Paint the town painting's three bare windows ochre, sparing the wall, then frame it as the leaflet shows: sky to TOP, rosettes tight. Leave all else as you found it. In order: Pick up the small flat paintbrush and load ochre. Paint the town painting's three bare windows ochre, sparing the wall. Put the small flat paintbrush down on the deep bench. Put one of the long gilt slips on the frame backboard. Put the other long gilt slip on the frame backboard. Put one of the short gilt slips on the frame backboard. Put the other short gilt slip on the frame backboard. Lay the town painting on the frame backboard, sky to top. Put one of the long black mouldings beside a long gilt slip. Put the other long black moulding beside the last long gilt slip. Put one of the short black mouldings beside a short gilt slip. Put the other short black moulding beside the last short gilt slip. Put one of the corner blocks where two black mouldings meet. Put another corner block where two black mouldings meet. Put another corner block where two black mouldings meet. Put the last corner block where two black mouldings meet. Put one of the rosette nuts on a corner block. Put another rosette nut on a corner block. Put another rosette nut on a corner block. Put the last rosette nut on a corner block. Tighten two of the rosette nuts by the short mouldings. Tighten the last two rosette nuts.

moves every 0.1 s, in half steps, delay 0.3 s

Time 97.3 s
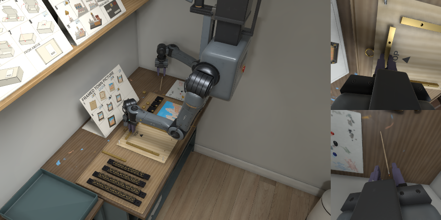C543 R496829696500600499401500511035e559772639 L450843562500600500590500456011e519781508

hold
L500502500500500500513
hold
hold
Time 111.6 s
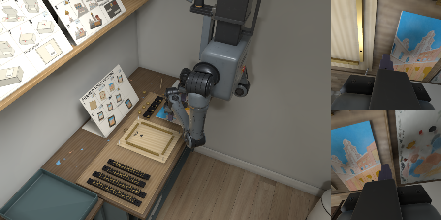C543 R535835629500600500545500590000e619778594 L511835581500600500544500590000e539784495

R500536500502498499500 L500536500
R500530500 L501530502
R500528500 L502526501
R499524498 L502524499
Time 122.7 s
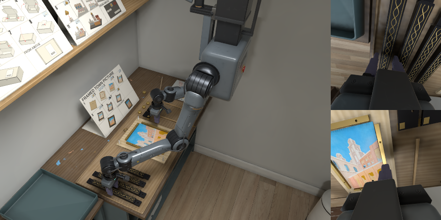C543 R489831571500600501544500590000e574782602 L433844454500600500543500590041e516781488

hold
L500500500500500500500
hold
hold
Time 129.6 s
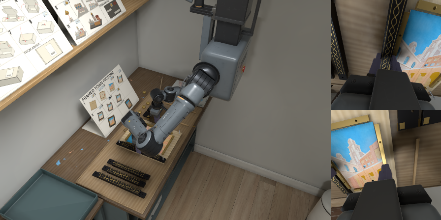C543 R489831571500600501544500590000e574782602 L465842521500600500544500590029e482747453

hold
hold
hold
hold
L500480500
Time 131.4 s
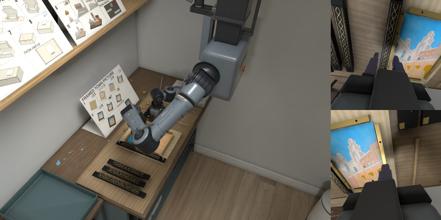C543 R489830571500600501544499590000e574782602 L465831521500600500544500590042e479741452

R500454500e500460500 L500454500e498458501
R500460500e500460500 L500460500e500460500
R500462500e500460500 L500462500e500462500
R500462500e502460499 L500464500e500462500
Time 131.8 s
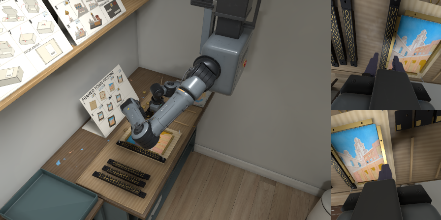C543 R489820571500600501544500590000e574773602 L465820521500600500544500590042e478731452

R500470500e502460499 L500472500e502464501
R500486500e502472501 L500486500e502478501
hold
hold
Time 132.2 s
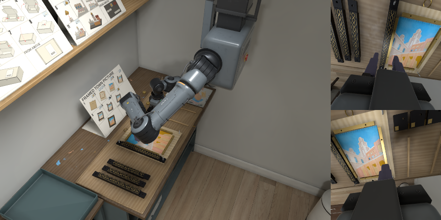C543 R489811571500600501544500590000e574764602 L465812521500600500544500590042e478723452

L500498500
hold
hold
B504503508
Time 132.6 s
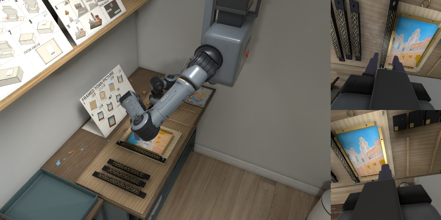C543 R489809571500600501544500590000e574760602 L465810521500600500544500590042e479720452

B512510523
B521517540
B527523553
B531526560
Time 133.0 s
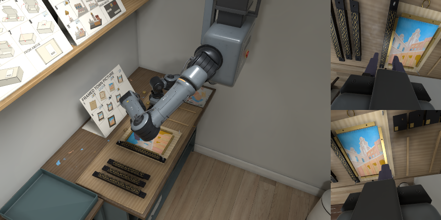C543 R489809570500600501543499590000e573760602 L465810520500600500543500590042e479720451

B531526561
B528523555
B522518543
B514511526
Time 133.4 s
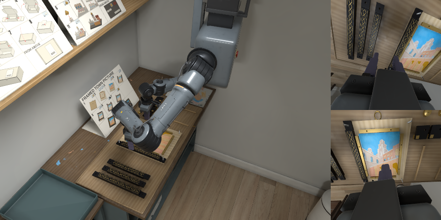C543 R470809550500600501526500596000e544760595 L455810497500600500527500596042e482720429

hold
hold
hold
hold
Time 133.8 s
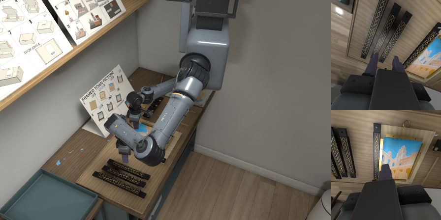C543 R459809535500600501515500599000e531760590 L451810480500600500516500599042e484720419

hold
hold
R507506528 L486514491500506500500
R514510557 L471528479500512500500
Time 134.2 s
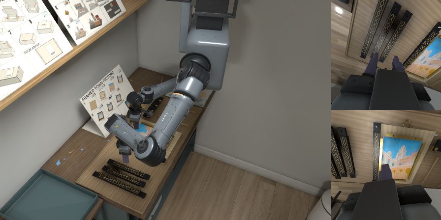C543 R460809536500600501516500599000e532760590 L451810482500600500516500599042e484720420

R521514581 L461542470500518500500
R525518591 L451550464500522500500
R524520597 L447552462500522500500
R524518599 L447550462500522500500
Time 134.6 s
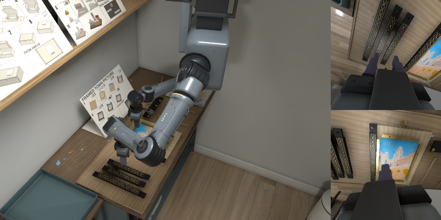C543 R462811544500600500515500599000e538762596 L447814478500600500522500597042e484720420

R524518599 L457542468500518500500
R525518591 L469530477500514502500
R516510555 L484516487
R505502518
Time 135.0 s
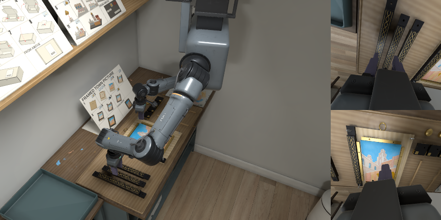C543 R467815566500600500515500599000e552762603 L436826470501600500538500592042e482723424

R498500500
L500498500500500500500
L502504500
L508522496
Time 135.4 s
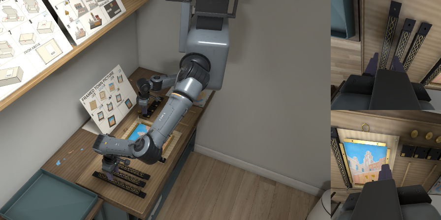C543 R469817576500600500516500599000e556762603 L433829468500600500542500591042e481723424

L518542493500502500500
L524552491
L524554491
L516546495
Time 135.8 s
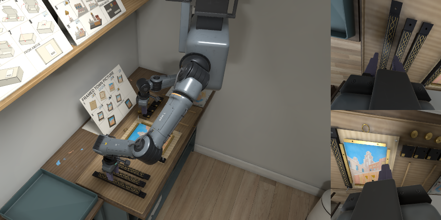C543 R469817576500600501516500599000e556762604 L433831467500600500543500591042e482724425

L506534496
L500516498
L500504500
hold
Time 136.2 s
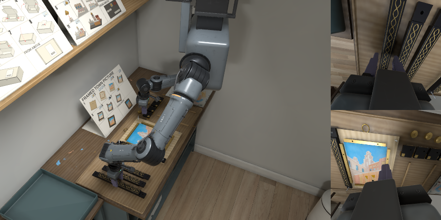C543 R469817576500600501516499599000e556762604 L438842466500600500543500590042e484728426

L500500500500502500460
L500500500500500500460
L500500500500500500460
L500500500500500500463
hold
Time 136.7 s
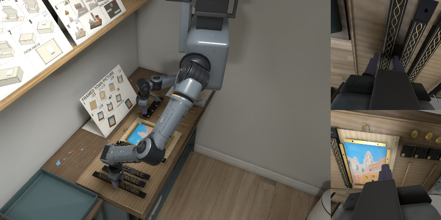C543 R469817576500600501516500599000e556762604 L438844465500600500544500590042e484729427

hold
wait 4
R510508542 L500472500
R521516585 L502442502
R526518599 L509428518e497468474
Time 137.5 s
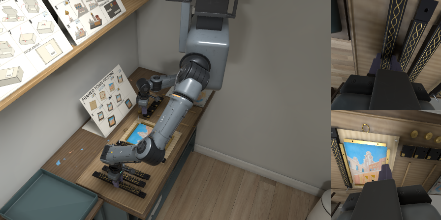C543 R469817576500600501516500599000e556762604 L438844465500600500544500590029e484729427

R524518599 L519428539e493474484
R524518599500500500500 L530454563
R524518599 L543486586
R526518601 L548500596
